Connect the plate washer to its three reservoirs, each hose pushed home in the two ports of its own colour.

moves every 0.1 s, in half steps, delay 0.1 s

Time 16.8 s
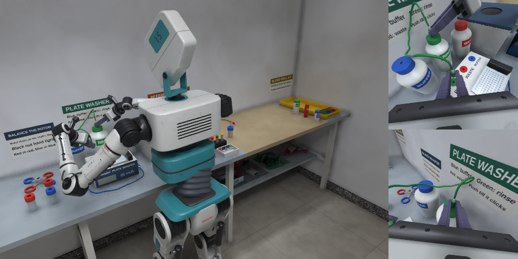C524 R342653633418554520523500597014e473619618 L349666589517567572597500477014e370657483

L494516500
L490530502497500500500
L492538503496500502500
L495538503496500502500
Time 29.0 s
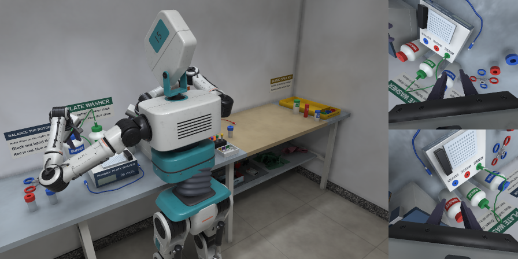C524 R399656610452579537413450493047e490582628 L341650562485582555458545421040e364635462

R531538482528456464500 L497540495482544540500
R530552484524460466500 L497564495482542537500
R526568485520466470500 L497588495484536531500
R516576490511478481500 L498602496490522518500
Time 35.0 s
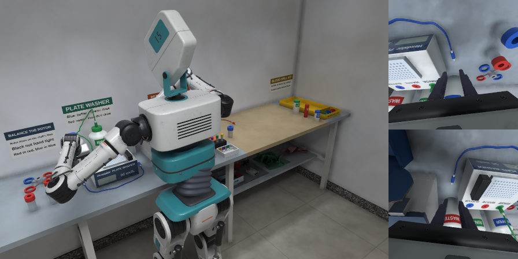C524 R406676607463584541417490444041e482584623 L337686562476584549415507447040e371643457

R498560506503494497500 L496542502497504503500
R499560504 L497542500
R499560504 L499540502
R500558503 L500542500
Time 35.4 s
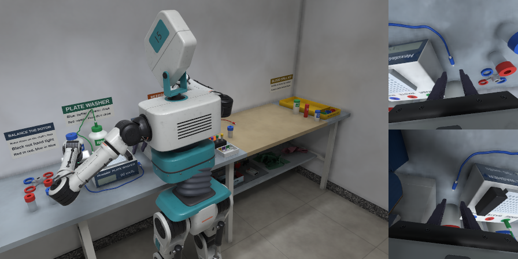C524 R406689608463584540420493441044e479592623 L337695562476584549414505450040e373646457

R500558500 L500542500
R500560500 L500542500
R500550500 L500536500
R500536500 L498526499
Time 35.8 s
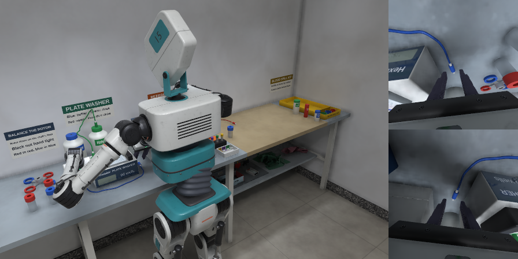C524 R406703608463584540420493441044e476602622 L337704562476584549414505450040e376650458

R500522500 L501516498
R500510500 L500506500
hold
hold
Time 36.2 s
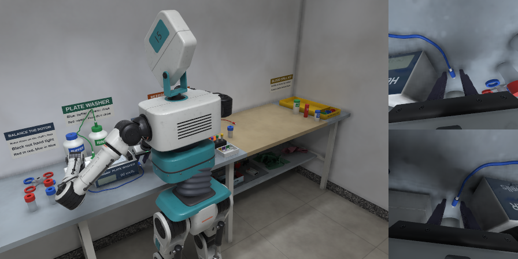C524 R406708608462584540420493441044e475606622 L336708562476584549414505449040e377651458

R502500501500500500460 L500500500500500500460
R500500500500500500460
R500500500500500500460
hold
R500500500500500500468
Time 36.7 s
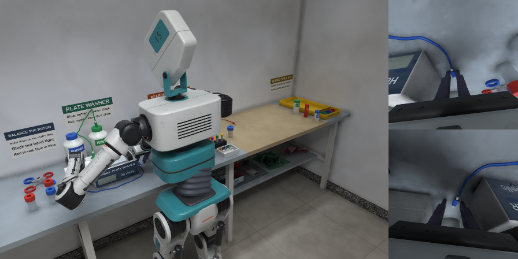C524 R406708608462584540420493440032e475606622 L336708562476584549414505450014e377651458

hold
hold
hold
R500502500500500500513 L500500500500500500513
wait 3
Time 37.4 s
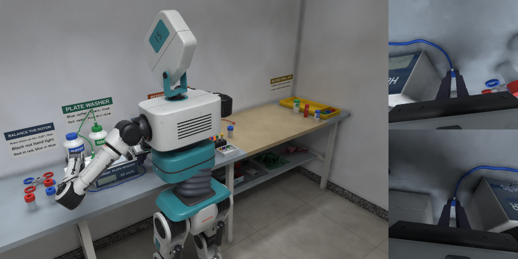C524 R406708608462583540420493440014e475606622 L336708562476584549414505449014e377651458

hold
hold
R501500498 L501500498
R507500492 L502500494
R509500487 L505500491
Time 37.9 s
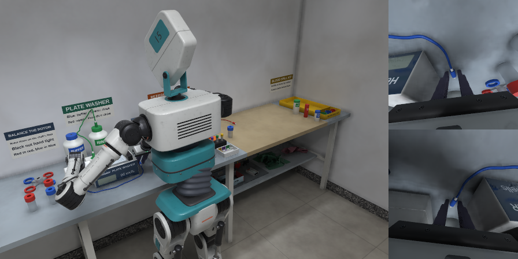C524 R406708608462583540420493440027e475606622 L337708562476584549414505449027e377651458

R506500490
hold
L500500500
R500500500500500500473 L500500500500500500473
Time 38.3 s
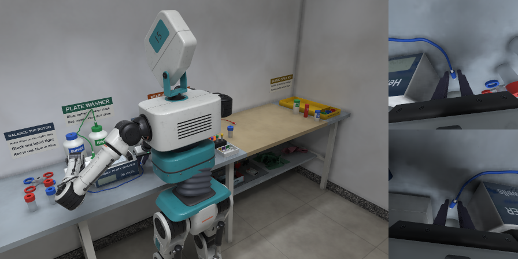C524 R407708606462583540420493440027e475606621 L337708561476584549414505450027e377650457

hold
hold
hold
hold
hold
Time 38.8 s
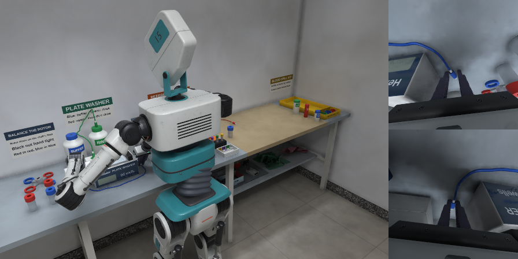C524 R407708606462583540420493440014e475606621 L337708561476584549414505450027e377650457

hold
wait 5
L501502498
hold
hold
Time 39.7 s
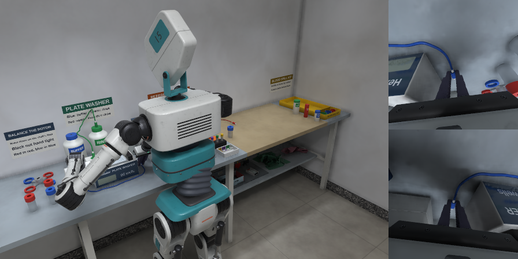C524 R407708606462583540420493440014e475606621 L337708561476584549414505450014e377650456

R500494500 L500500500
R500466500 L500482500
R499432502 L500460500
R500402500e516420503 L499440502
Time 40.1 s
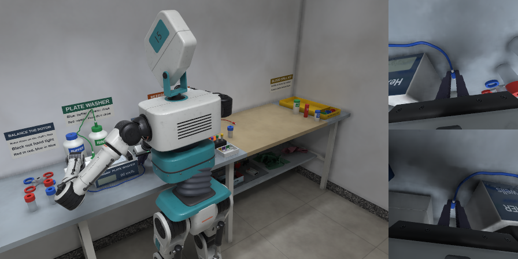C524 R407705606462583540420493440014e476604622 L337707561476584549414505449014e377650456

R500382500e523410501 L499430502
R500374500e531416503 L500424500
R500376500 L499424502
R497378500 L497426503
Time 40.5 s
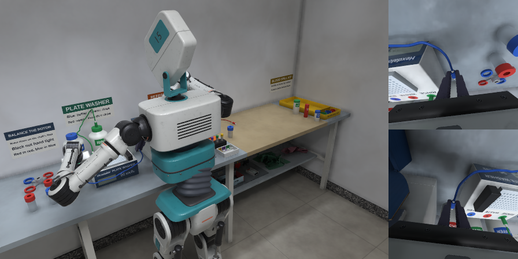C524 R407680606462583540420492440014e481586623 L337692561476584549414505449014e373644456

R496376502 L497426503
R496376499497506503500 L498424506503496497500
R494376500495512506500 L497422510504492493500
R490376502492518512500 L494422513509486487500
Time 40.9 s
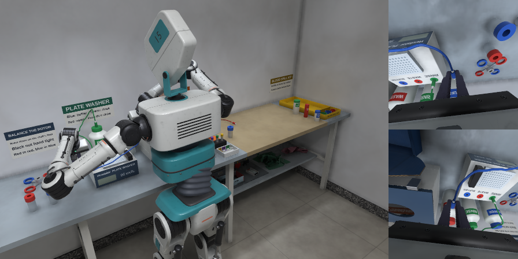C524 R407653606462583540419491442014e489571622 L337675562476584549415506448014e368637457

R486378501490528518500 L490424518513478479500
R483384501485540527500e520458480 L488426526516470472500
R480396502480546533500e515464479 L485430532519462466500
R479418503477550536500 L486442535520460462500
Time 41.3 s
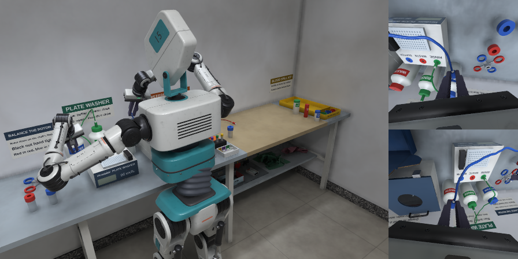C524 R404626607460582541411475462014e495562619 L335658566480582553427523436014e363633463

R477438502476550537500 L484452537521460460500
R476452500476550537500 L483460535520460459500
R476462503476550537500 L483466535518462457500
R476470503475548539500 L484470537518462457500
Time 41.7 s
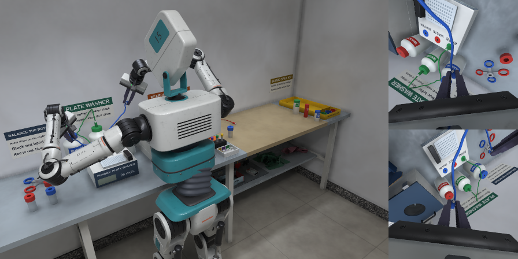C524 R399611607454577543415448503014e496557615 L331647574488579560460551424014e359634473

R477476502472548539500 L483474538515462458500
R477482502470548541500 L483476538514462456500
R476488500470546541500 L484478537513464454500
R476492500470544541500 L483480535512464452500
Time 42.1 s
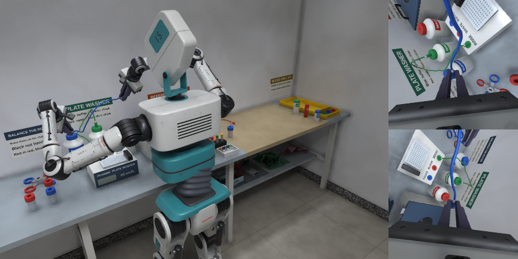C524 R394605607448572546442431544014e495557614 L328641582495575567503567426014e357636483

R477496502469544539500 L483482535511464454500
R477500502468544541500e491502495 L483484535509466452500
R477504502468542541500 L482484537508466451500
R477508502466542539500 L483486538508468451500
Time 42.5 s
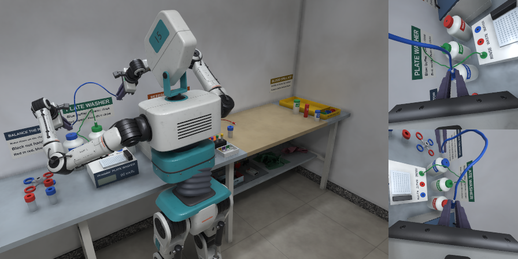C524 R389604608443567548484434573014e493557613 L324637590504569572547563438014e356636493

R477516502465540541500 L484486537506468450500
R477522502464540543500 L483488535505468449500
R477532502464540543500 L483490535505470449500
R476548500462538541500 L483492535505472449500
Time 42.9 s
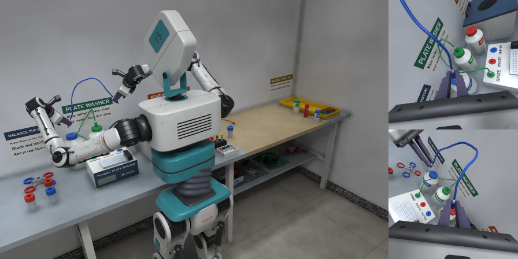C524 R384607608438561549527458587014e490561614 L320634598512563577581539455014e356635503

R476566500463536540500 L481494534500472450500
R480592502471528533500 L484500531500478460500
R486612501479520524500e467560514 L489504525501486472500
R492622501488510514500e467562508 L493508515500492484500
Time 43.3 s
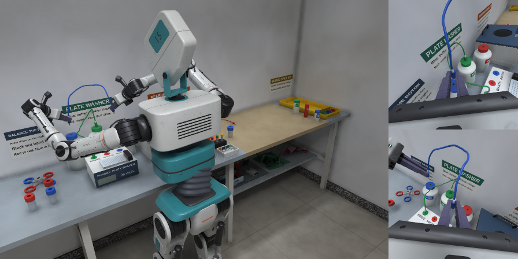C524 R379622608434556551557492582014e484571618 L317633605519556580596506473014e356632512

R496624499e469564505 L493510508
R498622499e469564500 L497512503
R500614500 L499512502
R503586500 L500510500
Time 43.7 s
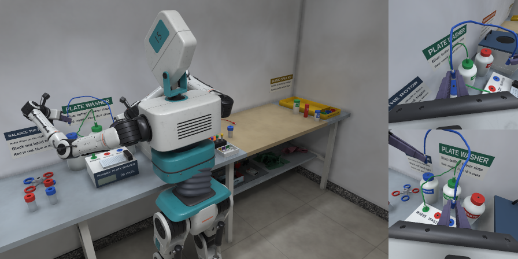C524 R378649608433554551561500580014e477585619 L315635608520555581597500477014e357631514

R502554501 L500506500
R500530500 L500502500
R500516500
hold
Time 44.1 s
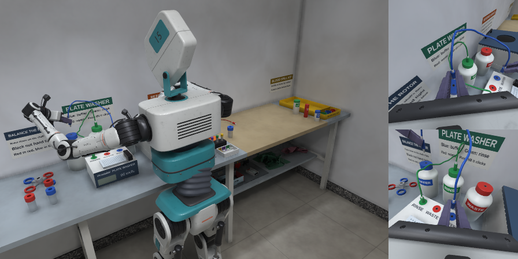C524 R378663608433554551560500580014e474594619 L315636608520555581597500476014e357632514

R500502500 L500500500
hold
hold
hold
R503514503 L494516500
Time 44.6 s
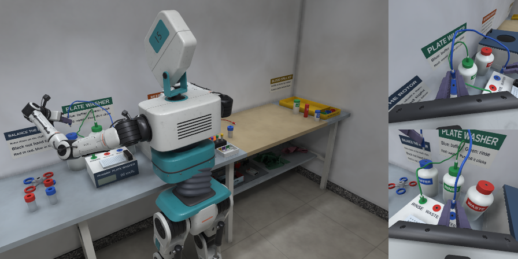C524 R378664608433554551560500580014e474595619 L315637608520555581597500476014e357632514

R506530505 L489530504
R505538507500502500500e494518498 L490538505
R502540504 L496540502
R501536498 L497536500
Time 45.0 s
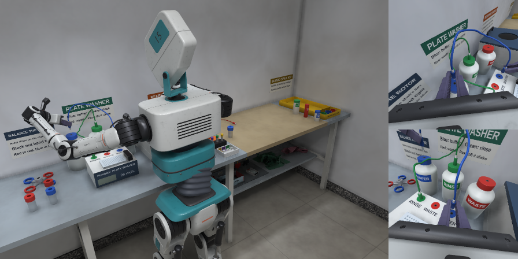C524 R379670609433554551561500579014e473598619 L314642609520555581597500476014e357633514

R501532498 L497530500
R500522500 L500524500
R500516500 L501516498
R500514500 L500512500
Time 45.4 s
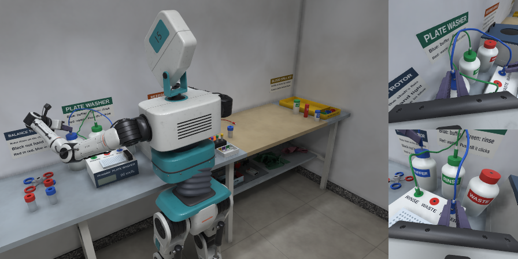C524 R379677609434554551561500579014e472602618 L313649609520555581597500476014e359636513

R501516498 L500518500
R500522500 L500526500
R500530500 L500534500
R498534499 L502540501
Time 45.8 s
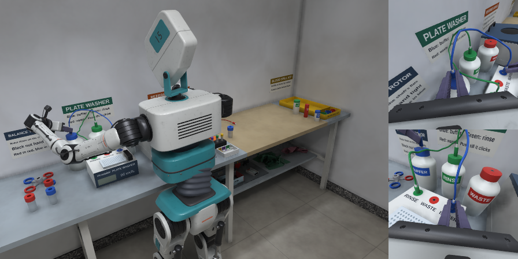C524 R379679609433553552561500579014e472605618 L313650608519554582597501477014e359638513

R500544500e492514493 L502548501
R501552498e494516495 L500558503e503510503
R500552497 L500564503
R500554497 L499566502
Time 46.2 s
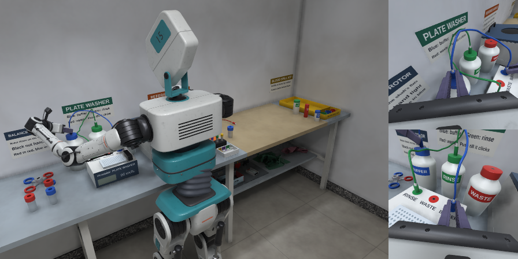C524 R379680609431550553561500579014e471606617 L314651608519550584597502477014e360640512

hold
hold
R500542500 L499546502
R500530500 L499532502
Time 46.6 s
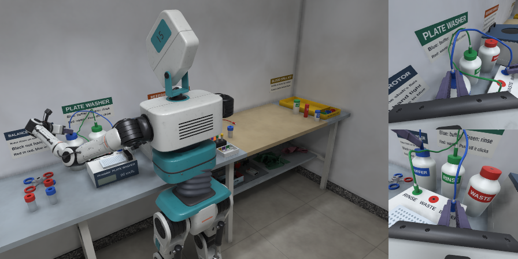C524 R379680609431548554562500579014e470608617 L314652608518550585597503477014e360640512

R500518500 L499520502
R500506497492498491500 L500508500
R498500499 L500502500
R498496499 L500498500
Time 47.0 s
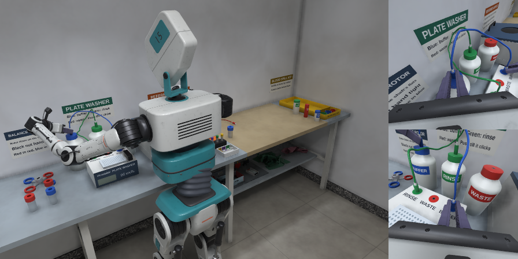C524 R379680609433553552561500579014e471605618 L313652608520553582597501477014e359639513

hold
hold
hold
L500496500
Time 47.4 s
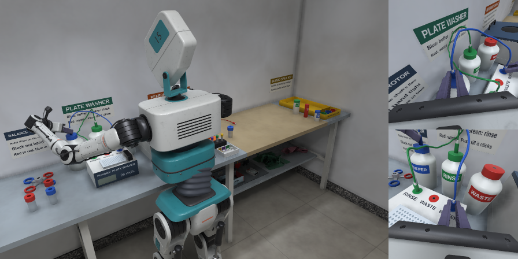C524 R379680609434555551561500579014e472605618 L313652608520555581597500476014e359638513

L500494500
hold
hold
R500500500 L502498501
R500504500502500501526 L502502501503500500526
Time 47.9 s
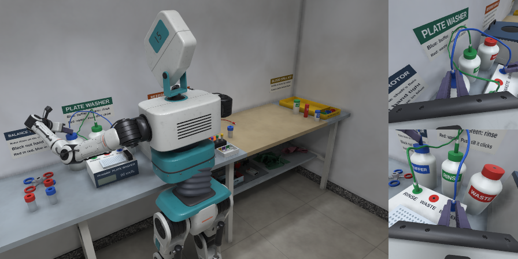C524 R379680609434555551561500579014e472604618 L313652608520556581597500476014e359638513

hold
hold
R500504500
hold
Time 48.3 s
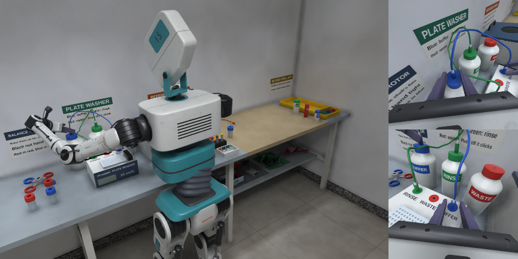C524 R379681609434554551561500579040e471605618 L314652609520555581597500476040e359638513

hold
R503498497 L498500496
R513476490 L496484483
R527450481e512462510 L492466467
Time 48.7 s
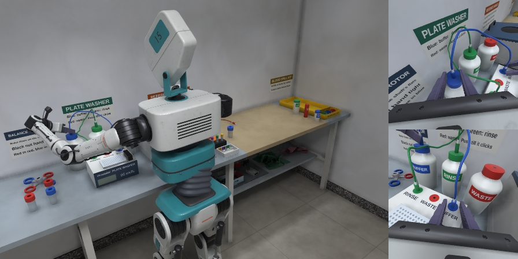C524 R379680608434555551561500579040e471605618 L313652608520555581597500476040e359638513

R538426472e515440507 L491450452
R546412465 L490440441
R550404466498500499500 L491436440497500500500
R550400472497502497500 L498434441496500502500
